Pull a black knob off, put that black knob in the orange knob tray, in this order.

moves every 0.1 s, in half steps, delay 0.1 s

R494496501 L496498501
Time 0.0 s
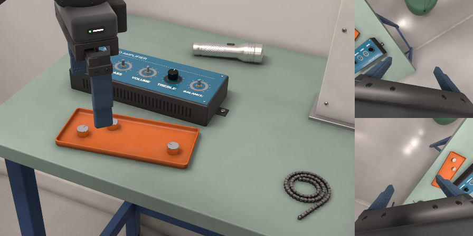C536 R475589383500600500463500593110e375508308 L420579544500600500464500593110e346442608

R494500499 L496502501
R496512499e511502511 L498516502e514528498
R496530499e511520511 L498532502e514546498
R496544499e513530510 L496546503e516558498
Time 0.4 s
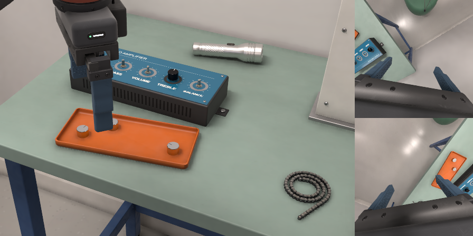C536 R475592383500600500463500593110e375509309 L420582544500600500464500593110e346443607

R496544499e513524510 L498546500e518554498
R494542499e513524510 L496544501e518552496
R494536499e511524509 L496536501e514550496
R494534499e511526509 L496536503e512550498
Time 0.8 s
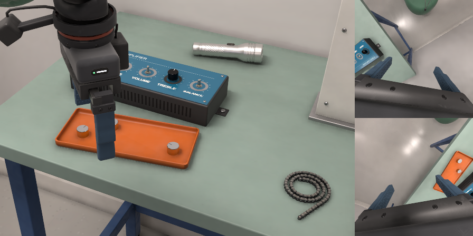C536 R475603383500600500463500593110e375519309 L420592544500600500464500593110e347453607

R494532499e511526509 L496534503e512550498
R494522499e509520509 L498524500e508544497
Re509504509
hold
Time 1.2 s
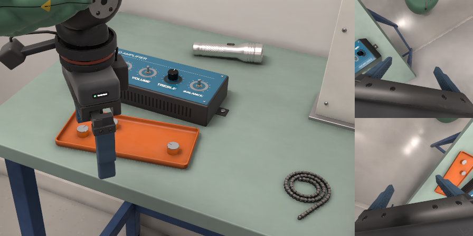C536 R475610383500600500463500593110e375527309 L420599543500600500464500593110e346462608

L496496503
hold
hold
R502498514500500500460
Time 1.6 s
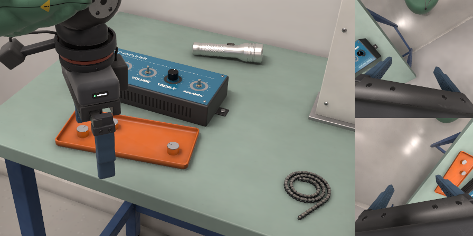C536 R475609383500600500463500593110e375528309 L420599544500600500464500593110e346462608

R506498533500500500460
R511500553500500500460
R515500567500500498460
R521500580500500498480
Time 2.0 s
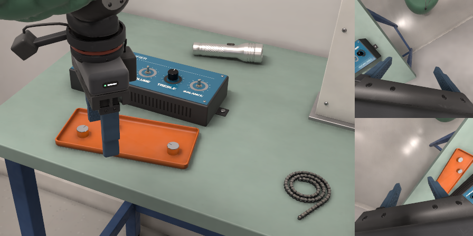C536 R478610391500600500463500593060e381519314 L420599543500600500464500593110e346462608

R522502588
R524504594
R524504594
R524502594
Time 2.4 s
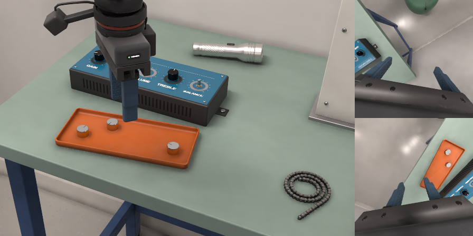C536 R483611410500600499463501593051e396506329 L420599544500600500464500593110e346462608

R524502594
R524504594
R524506592
R526508593
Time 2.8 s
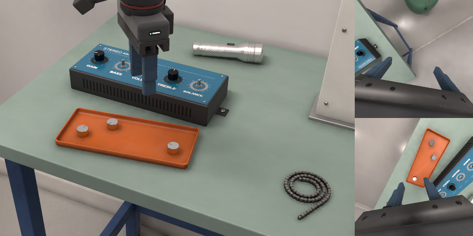C536 R489613430500600499463501593051e409499347 L420599544500600500464500593110e346462607

R524508592
R524510590
R524512588
R524516588
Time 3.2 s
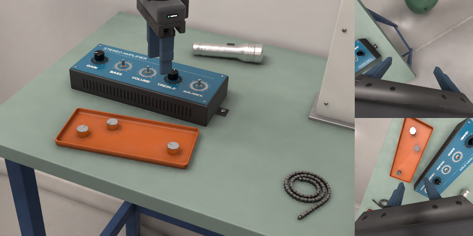C536 R495617450500600499463501593051e421497365 L420599544500600500464500593110e346462607

R524518588
R520522578
R517524564
R510524543
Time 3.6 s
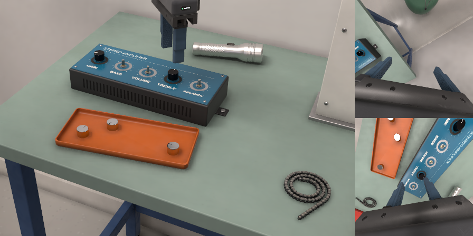C536 R501622468500600499463501593051e430499383 L420599544500600500464500593110e346462607

R506524529
R502516514
R499508504
hold
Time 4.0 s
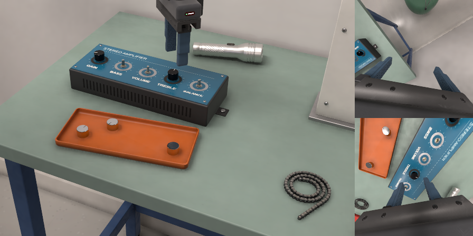C536 R502627473500600500463500593051e434502390 L420599544500600500463500593110e346462607

hold
hold
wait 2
R496494501
hold
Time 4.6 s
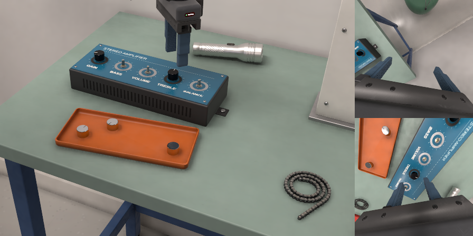C536 R502627473500600500463500593051e434502390 L420599544500600500463500593110e346462607

R496494501
hold
hold
R494512501
R490530501
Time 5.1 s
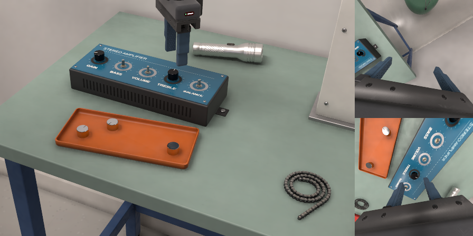C536 R502627473500600500463500593051e434502390 L420599544500600500464500593110e346462607

R492540501
R496540503
R496534501
R496518501
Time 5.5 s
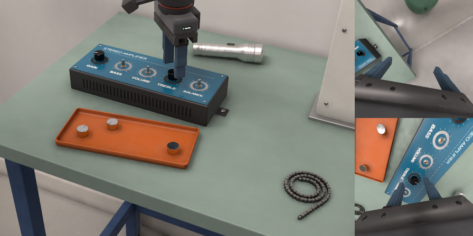C536 R501635473500600500463500593051e436506391 L420599544500600500464500593110e346462607

R496506501
hold
R496496503
R496496503500500500460
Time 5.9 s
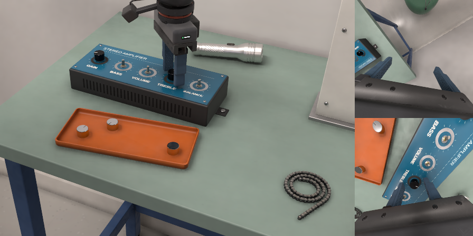C536 R501638473500600500463500593051e436507392 L420599544500600500464500593110e346462607

R498496500500500500460
R498496500500500500460
R496496501500500500460
R496496501500500500473
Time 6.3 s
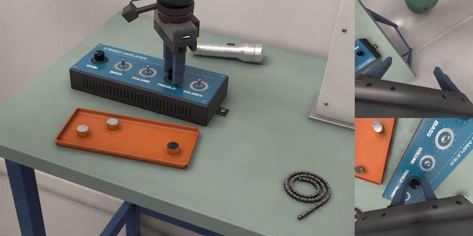C536 R501638473500600500463500593027e436507392 L420599544500600500464500593110e346462607

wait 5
R498492500
R498486500
R498478500
R498472500
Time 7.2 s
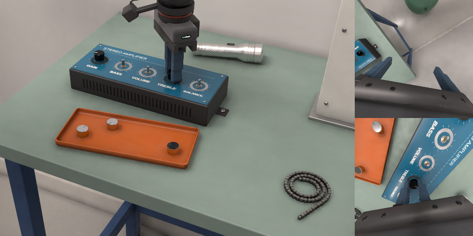C536 R501638473500600500463500593021e436507392 L420599544500600500464500593110e346462607

R496464501
R496462499
R498464500
R500468500
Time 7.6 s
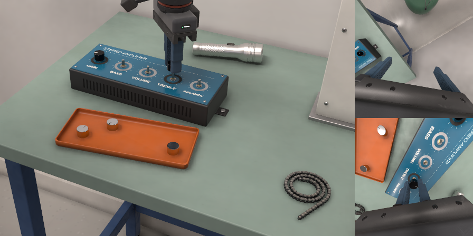C536 R501632473500600500463500593021e435504390 L420599544500600500464500593110e346462607

R500480502
hold
R496496501
hold
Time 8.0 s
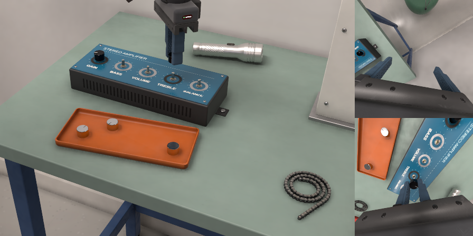C536 R501628473500600500463500593021e434503390 L420599544500600500464500593110e346462607

R496494501
hold
hold
R496496503
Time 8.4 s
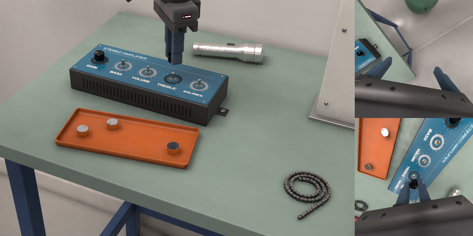C536 R501628473500600500463500593021e434503389 L420599544500600500464500593110e346462607

hold
hold
hold
R490496485
R484496468
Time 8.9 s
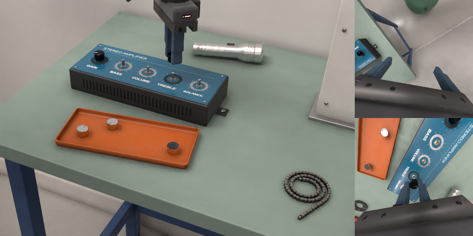C536 R501628473500600500463500593021e434502390 L420599544500600500464500593110e346462607

R479496450
R474496439
R470500427
R468506422
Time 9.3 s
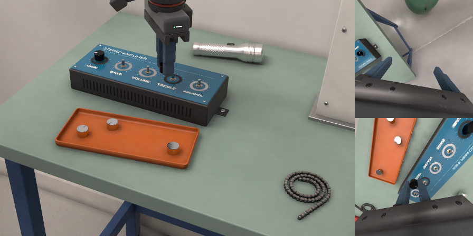C536 R496628461500600500463500593021e430501380 L420599544500600500464500593110e346462607

R468514422
R468524424
R471542435
R477556449
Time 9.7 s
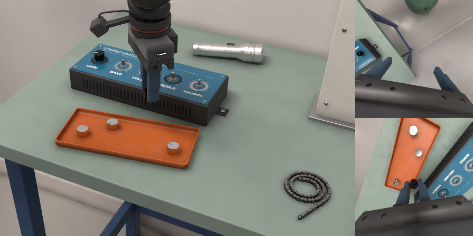C536 R490633444500600500463500593021e424503366 L420599544500600500464500593110e346462607

R486562468
R492558485
R495546495
R496534499
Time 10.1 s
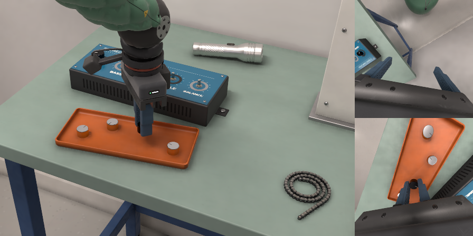C536 R488647438500600500463500593021e425509363 L420599544500600500464500593110e346462607

R496520501
R496508501
hold
hold
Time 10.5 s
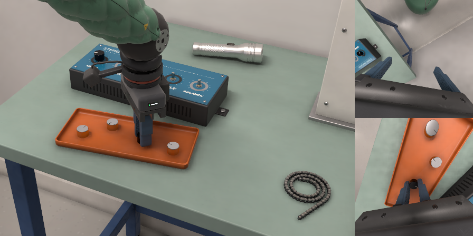C536 R488651438500600500463500593021e426511364 L420599544500600500464500593110e346462607

hold
R498498500500500500519
hold
hold
hold
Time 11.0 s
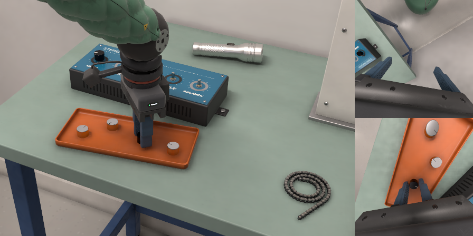C536 R488651438500600500463500593038e426511364 L420599544500600500464500593110e346462607

R498492500
R496474501
R496452503
R496426503
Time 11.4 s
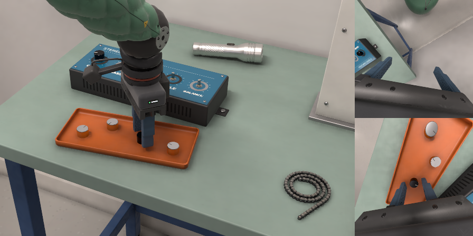C536 R488648438500600500463500593040e426511363 L420599544500600500464500593110e346462607

R496408501
R496406501
R498410500
R498428500e492478503
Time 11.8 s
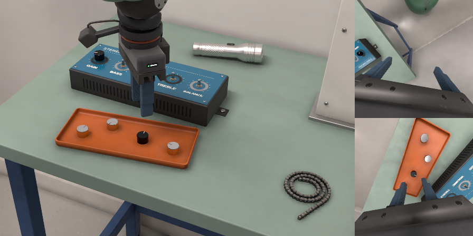C536 R487630438500600500463500593040e420503358 L420599544500600500463500593110e346462607

R498448502
R498472502
R498490500
hold
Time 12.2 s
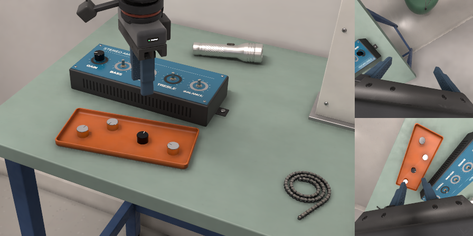C536 R488621438500600500463500593040e416498356 L420599544500600500464500593110e346462607

R496496501
hold
hold
hold
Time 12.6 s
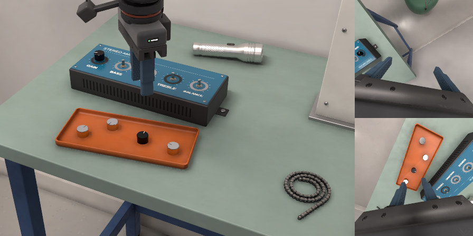C536 R488621438500600500463500593040e416498356 L420599544500600500464500593110e346462607

hold
hold
hold
hold
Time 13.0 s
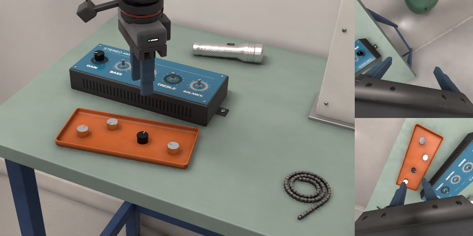C536 R488621438500600500463500593040e416498356 L420599544500600500464500593110e346462607

done
